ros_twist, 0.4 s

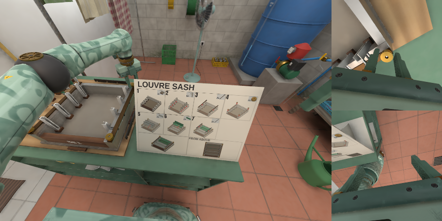R 402 -364 1058, -1 -1 -100, -1 -100 1, 110. L 686 234 869, 0 0 -100, 70 -72 0, 35. Base. Head 5 50. Camera 199 7 1244, 64 6 -77, 9 -100 0

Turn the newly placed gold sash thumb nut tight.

right_twist: {linear: {x: 0.000, y: 0.000, z: 0.000}, angular: {x: 0.00, y: 0.00, z: 0.00}}
right_gripper: {position: 0.110}
left_twist: {linear: {x: 0.000, y: -0.002, z: 0.001}, angular: {x: 0.01, y: 0.02, z: 1.96}}
left_gripper: {position: 0.035}
cmd_vel: {linear: {x: 0.000, y: 0.000}, angular: {z: 0.000}}
head: {pan: 0.00, tilt: 0.00}
